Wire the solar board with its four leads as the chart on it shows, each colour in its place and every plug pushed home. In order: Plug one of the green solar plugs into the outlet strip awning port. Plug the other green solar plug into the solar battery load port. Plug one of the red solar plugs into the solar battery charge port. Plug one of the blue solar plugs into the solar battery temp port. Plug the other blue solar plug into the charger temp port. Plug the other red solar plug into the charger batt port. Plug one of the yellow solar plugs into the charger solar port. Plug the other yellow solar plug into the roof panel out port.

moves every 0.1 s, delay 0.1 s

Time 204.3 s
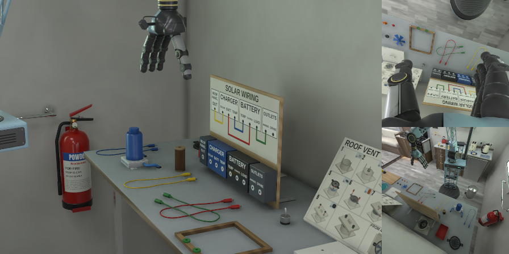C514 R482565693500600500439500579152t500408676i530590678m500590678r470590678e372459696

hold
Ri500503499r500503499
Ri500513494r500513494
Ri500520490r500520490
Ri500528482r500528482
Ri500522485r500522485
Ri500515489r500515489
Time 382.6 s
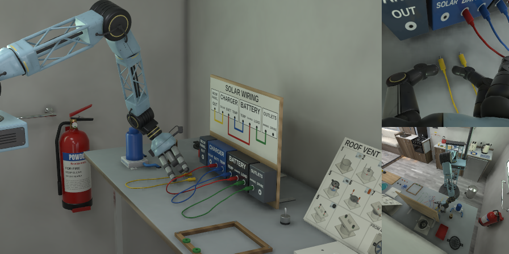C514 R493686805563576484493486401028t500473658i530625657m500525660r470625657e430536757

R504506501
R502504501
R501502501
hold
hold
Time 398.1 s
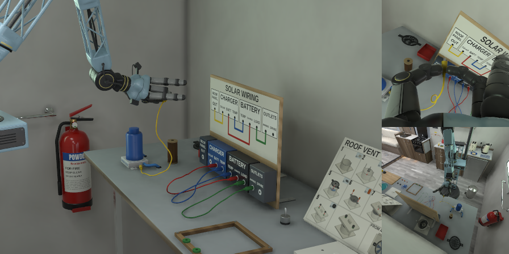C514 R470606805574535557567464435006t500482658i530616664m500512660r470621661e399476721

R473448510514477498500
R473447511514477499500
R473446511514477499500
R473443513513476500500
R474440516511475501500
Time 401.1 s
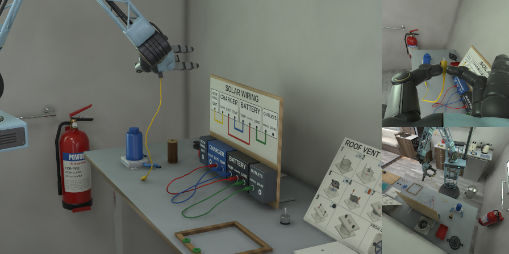C514 R471573753499533594598479508006t500482658i530616664m500512660r470621661e391467675

hold
hold
hold
R504507500501504499500
R508516500503509498500
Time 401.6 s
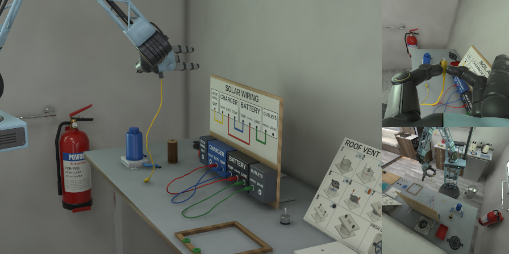C514 R472573753501533594598479506006t500482658i530616664m500512660r470621661e391467675

R511527501505515496500
R511534501505520494500
R509537502504521493500e517512488
R506537502503521493500e521514488
R506537503503521494500
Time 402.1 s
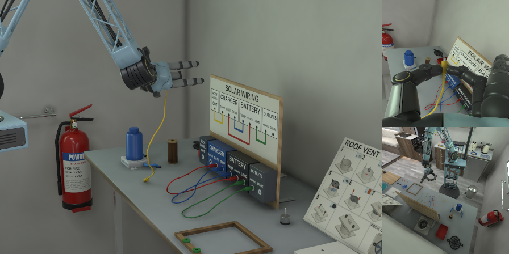C514 R477589754533523591592470475006t500482658i530616664m500512660r470621661e400473670

R505537504502520494500
R505537506500520493500
R505537505500520493500
R506539508498520494500
R507541513496520495500
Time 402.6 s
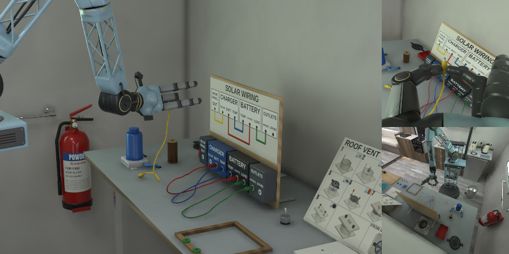C514 R481608756564517575574462445006t500482658i530617664m500512660r470621661e418486674

R508542517494521496500
R509542521492520499500
R510542526490520502500
R510541529488519504500
R510540531488519504500
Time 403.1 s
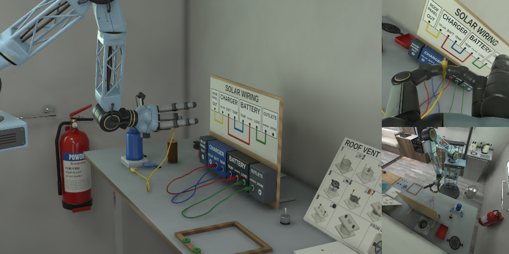C514 R486630767584525547553451431006t500482658i530617664m500512660r470621661e434503698

R512540531488519505500
R512542532488519507500
R513543535489519508500
R513543537489519510500
R515544538489518512500e503534545
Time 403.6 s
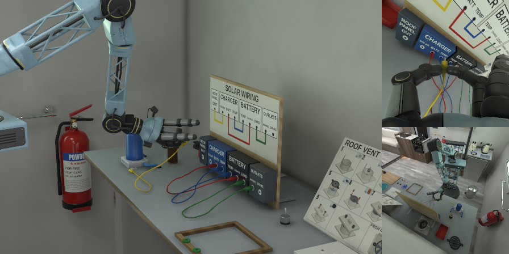C514 R493652783590541513537442427006t500482658i530617664m500512660r470621661e438518726

R517542538491515514500
R518539535492513514500
R516531528494509511500
R513523520496506509500
R511514511498504506500
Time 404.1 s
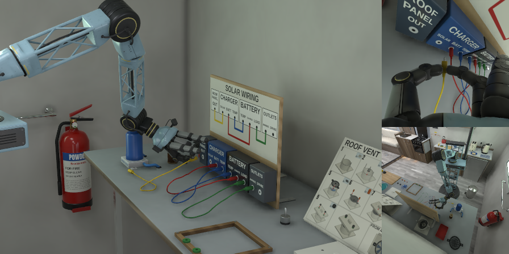C514 R500671798580558489534439428006t500482658i530617664m500512660r470621661e439534741

R510508506499503504500
R507505504
R505503503500501501500
R502501501
R501500501500500500500
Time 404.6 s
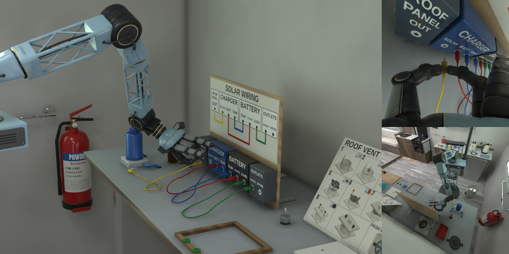C514 R504674800577561485534440427006t500482658i530617664m500512660r470621661e440538742

hold
hold
R502500501499501503500
R505499502498503505500
R509499504497504506500
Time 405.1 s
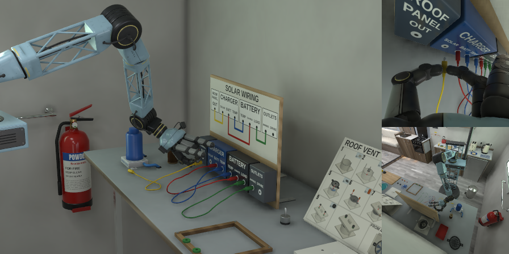C514 R505674800575564483534440428006t500482658i530617664m500512660r470621661e440538742

R511500506497503506500
R511500506498502504500
R510500504499501502500
R508500503
R507499503
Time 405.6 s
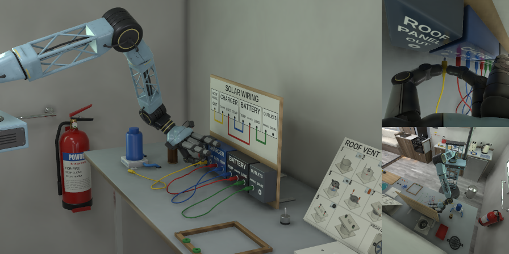C514 R510674803571567478536440429006t500482658i530617664m500512660r470621661e441541743

R506499503
R506499503
R506500503
R507500503
R506500502
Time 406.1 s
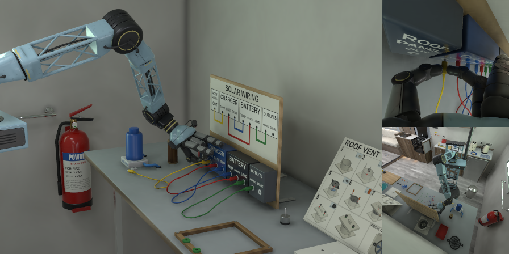C514 R512674804570568478536440429006t500482658i530617664m500512660r470621661e441542743

hold
hold
hold
hold
R501500500t500508496i500503498m500489494r500502498
R500500500t500503499i500501499m500496498r500501499
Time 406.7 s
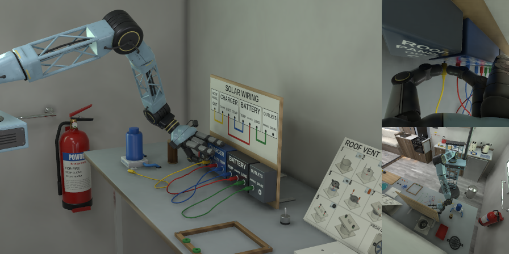C514 R513674804571567478536440429006t500482658i530617664m500512660r470621661e441543743

Rt500499500i500499500m500501500r500501500
Ri500499501r500501499
Rt500498500r500501499
Rm500502500
Rt500496500m500504500
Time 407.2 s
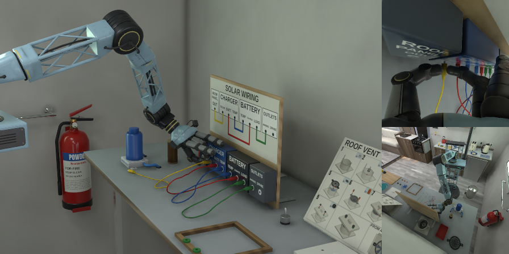C514 R513674804571567478536440429008t500481659i530617663m500512660r470621660e441543743

Rt500494500i500503498m500508500r500502499
Rt500495499i500505495m500508500r500503498
Rt500498499i500506495
Rr500502498
R499500499
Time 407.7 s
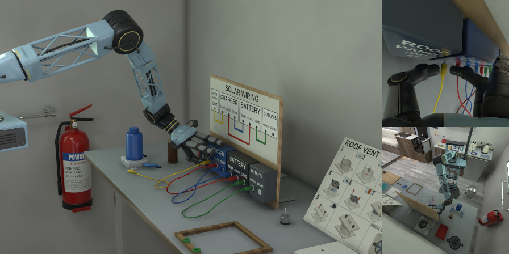C514 R513674804571567478536440429021t500476658i530619662m500521660r470623659e441543743

R497500498501499498500i500504496
R495501497501498496500
R492502495501496494500i500502498
R491504493502494492500i500504496
R490504492502493490500
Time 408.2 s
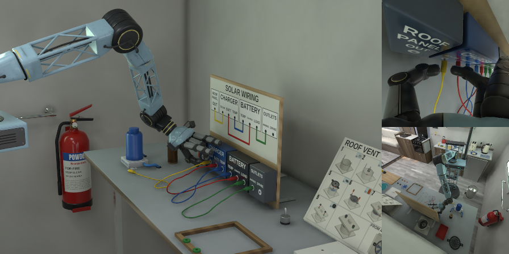C514 R511675803576563482535439429022t500476658i530621660m500521660r470624657e440541744

R491505492502492489500
R492504495502493489500i500503497
R495504496502494491500
R497502498
R499501499501499498500
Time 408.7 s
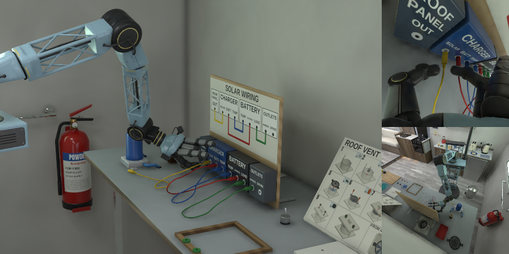C514 R507677800586550494533436431022t500476658i530621660m500521660r470624657e440542745

Ri500503497
hold
Rt500502500i500504496m500498500
Rt500505500m500495500
R501500500
Rt500504500m500495500
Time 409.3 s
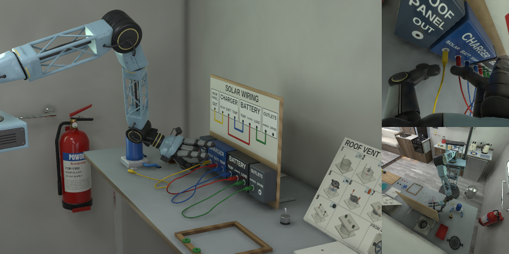C514 R507677800587549495532436430017t500479658i530620661m500519660r470624657e440542745

Rt500503500m500495500
Rt500503500m500495500
R501499500t500503500m500495500e502501497
R503499501t500504500m500495500
R505499502t500504500m500495500
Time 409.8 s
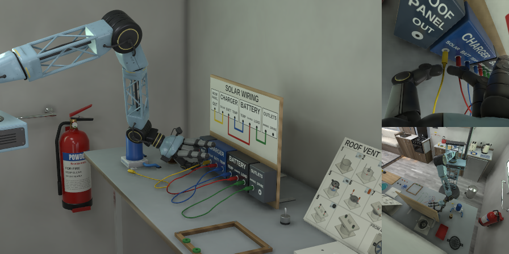C514 R508677800587549495532436430005t500483658i530620661m500512660r470624657e440543745

R505500502t500504500m500495500
R506499502t500501499m500497498
R509500503t500503498i500503498m500493496r500496503
R510500503i500501499r500494505
R511499504t500504499i500499501m500492497r500493506
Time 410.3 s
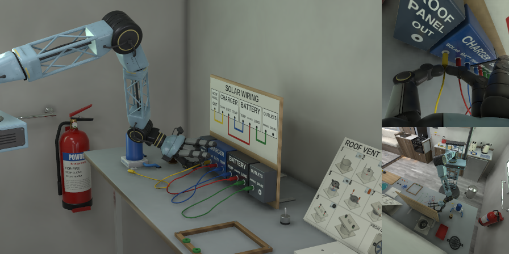C514 R509677801587549495532436430002t500485657i530621661m500510659r470622659e440543745

R510500504i500497502m500491496r500493505
R510499503t500505499i500495504m500490496r500492506
hold
Rt500505498i500494504m500488495r500494504
Rt500506498r500495503
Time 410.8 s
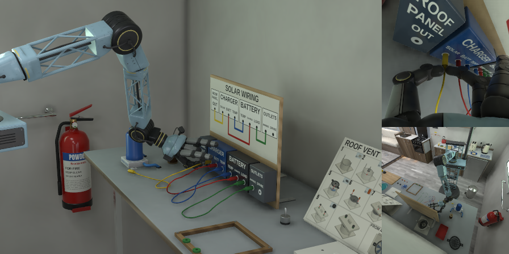C514 R510676802587549495533436430002t500485656i530616664m500510659r470612667e440543745

R509500502i500496503r500496503
R506501501t500502500i500502499m500493497r500502499
R504501500t500495501i500508494m500504499r500511493
R502501499t500490502i500512491m500511501r500515489
R501500499t500489502m500513501r500512490
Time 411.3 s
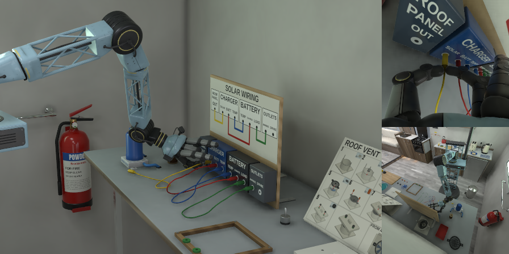C514 R510676802587549495532436430006t500484655i530618662m500513658r470618663e440543745

Rt500489504m500512502
Rt500495502m500505501r500504496
Rt500499500r500503497
Ri500501499r500503497
Rm500499500
Rr500503497
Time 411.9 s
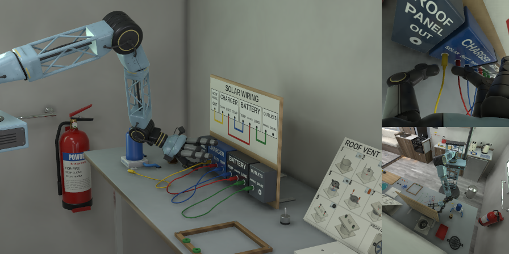C514 R510676801587549495532436430025t500475657i530624657m500523660r470619662e440543745

R499499500r500503497
R493493503r500506494
R485487506500499500500
R474482506501496499500
R468481504503491498500
R469484501506485497500e489472499
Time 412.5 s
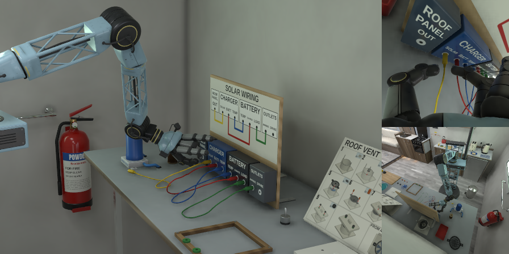C514 R502671803587549499534436431024t500475657i530625657m500522660r470619662e438536745

R474489499508479495500e485473505
R478493499509476495500e485478508
R480495498509476496500e489485506
R481495498510476498500e494491502
R481496498509476499500e504496489
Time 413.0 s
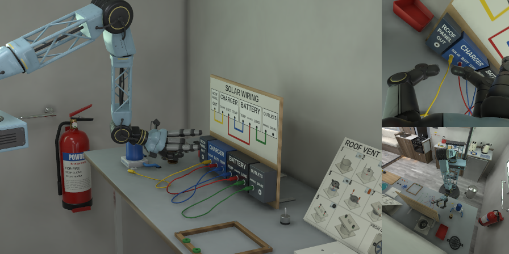C514 R490666804584540538555443439024t500475657i530625657m500522660r470619662e431526747

R480497499509476501500e512500479
R480498499508475502500e509500484
R478499499507474505500m500501500e500498497
R475500501505473506500e494497508
R473500501503472508500r500503497e490496515
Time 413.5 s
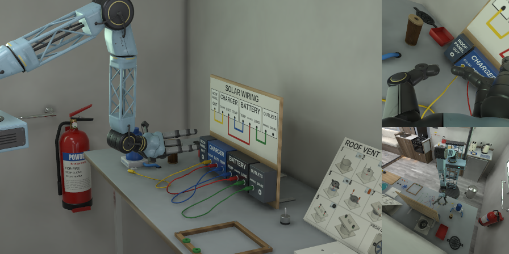C514 R478664804557536574579453461024t500475658i530625657m500523660r470619662e432524744

R473501501500472510500e486496521
R471503503494472511500r500503497e485492516
R470505505490472511500r500503497e488489508
R471506504485473509500e485485508
R472508504480475507500r500505496
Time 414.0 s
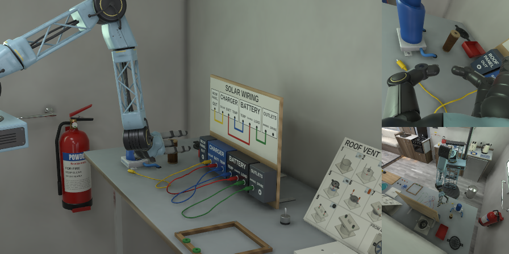C514 R462666806510548587595468506025t500475658i530625657m500523660r470616664e425520751

R472510506477477504500
R474513507475479500500
R480516507479483498500r500505496
R483518509484487497500r500504496
R489518507489492498500
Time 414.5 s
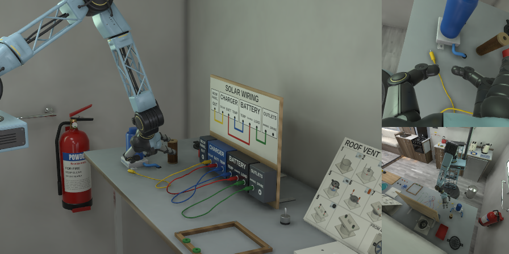C514 R448673807482576562586481548025t500475657i530625657m500523660r470621660e412515763

R493514506494496499500r500504496
R496510504r500503497
R498507502
R499504502
Rr500503497
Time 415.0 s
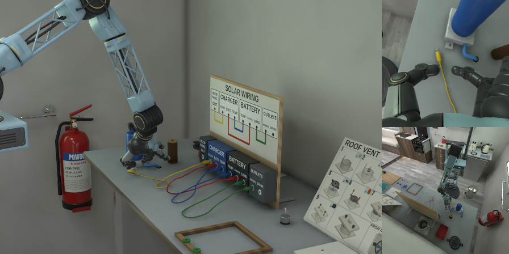C514 R445680810480581555583484554025t500475657i530625657m500523660r470620661e411518767

R500500500
Rr500503497
Rr500503497
R498502502r500503497
R495505504r500507494
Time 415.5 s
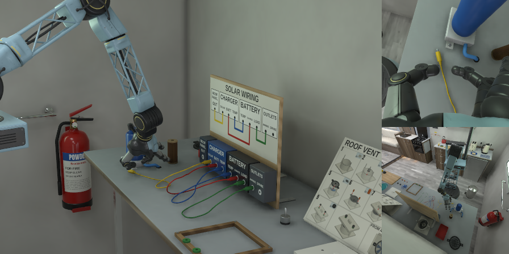C514 R445680810480581555583484554025t500475657i530625657m500523660r470618663e411519767

R492508506
R490510508r500507494
R490511508
R491512508500500499500
R493511506
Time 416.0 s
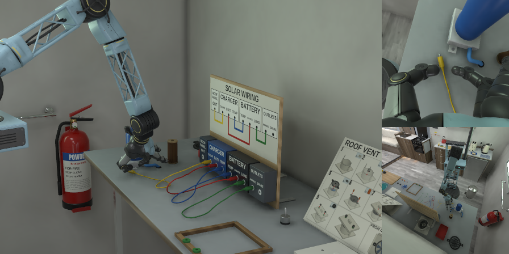C514 R440685813480581555583484554025t500475657i530625657m500523660r470624657e410522770

R494509504
R497506502
R498504502
R499503501
hold
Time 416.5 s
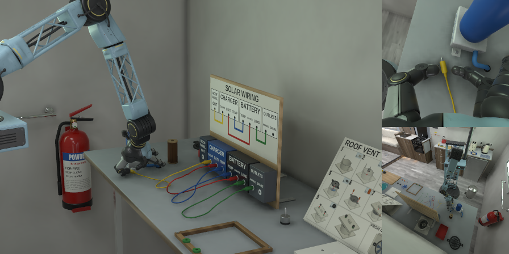C514 R438688815480581555582483554025t500475657i530625657m500523660r470625657e410524772

hold
Rt500499501
R500500500
Rt500502501m500497500
Rt500504501m500495500
Rm500495500
Rt500504500m500495500
Rt500503500m500495500
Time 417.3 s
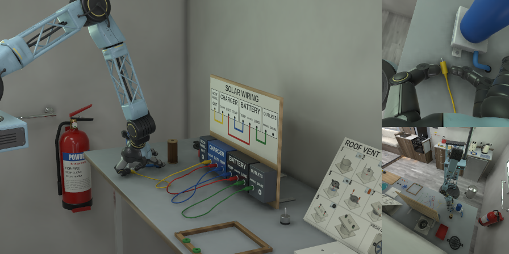C514 R438689815480581555582483554016t500479658i530625657m500518660r470625657e410524772

Rt500503500m500495500
Rt500503500m500495500
Rt500504500m500495500
Rt500504500m500495500
Rt500501498i500499501m500497498
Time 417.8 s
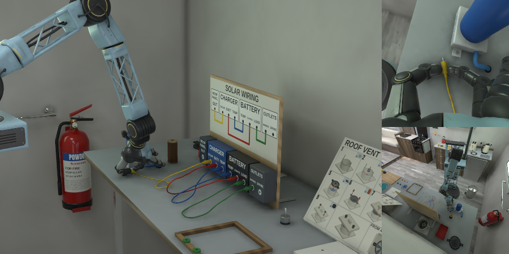C514 R438688815480581555582483554007t500482659i530625657m500513661r470625657e410524772

Rt500502497i500495504m500495496r500497502
Rt500504497i500493506m500492496r500494505
Rt500505498i500492506r500492507
Ri500492506r500492506
Ri500492506r500492506
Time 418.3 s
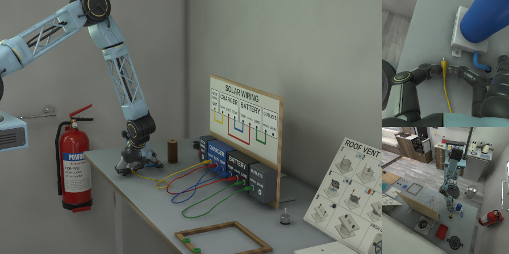C514 R438689815480581555582483554006t500482658i530616663m500512660r470617663e410524772

Ri500492505r500492506
Ri500492505r500492505
Ri500492505r500492505
Ri500492505r500494504
Ri500492504m500492496r500493504
